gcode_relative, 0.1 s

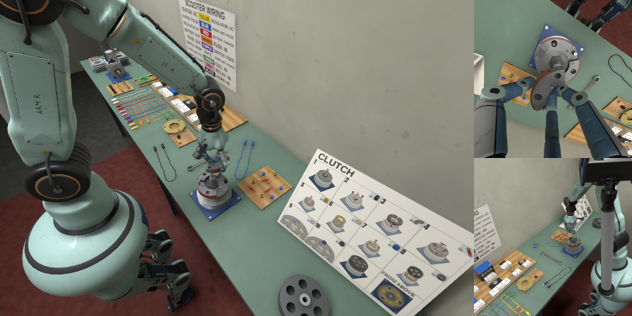R 351 -93 192, 0 1 -100, 3 100 1, 18, tips 0 -40 146, 5 0 148, -5 0 148. Base. Camera 109 -535 736, 41 55 -73, 79 -61 -2

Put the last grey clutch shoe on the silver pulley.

G91 G1 X-0.6 Y-3.0 Z-0.6 A-0.1 B-0.1 C3.7 S22.4
